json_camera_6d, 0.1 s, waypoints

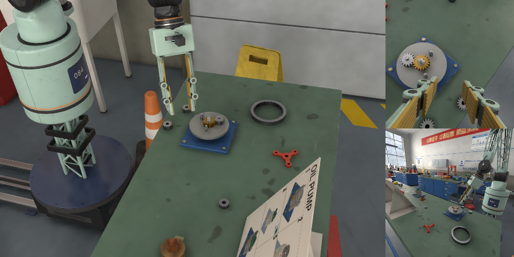R -37 -74 1378, 13 95 30, -96 19 -19, 53. Camera 952, -5 -75 -66
{"arm": {"position": [-0.037, -0.074, 1.378], "rotation": [0.236, 0.261, -0.936, -0.963, 0.190, -0.190], "gripper": 0.053}}

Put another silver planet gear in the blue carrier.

{"arm": {"position": [-0.057, -0.068, 1.391], "rotation": [0.005, 0.187, -0.982, -1.000, 0.021, -0.001], "gripper": 0.053}}
